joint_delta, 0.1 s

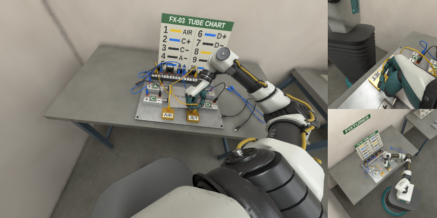R joints 18 74 113 127 -102 -34, 308 -322 69, -53 9 -84, 16 99 0, 0, tips 17 35 105, 19 50 107, 6 43 70, -9 41 62, -21 40 56. Torso joints 208. Base. Head -27 48. Camera 140 -39 487, 46 -30 -83, -45 -89 7

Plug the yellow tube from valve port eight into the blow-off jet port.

R500506503508503502500t500497502i498508501m500500501r500500501l500500501 B500500500
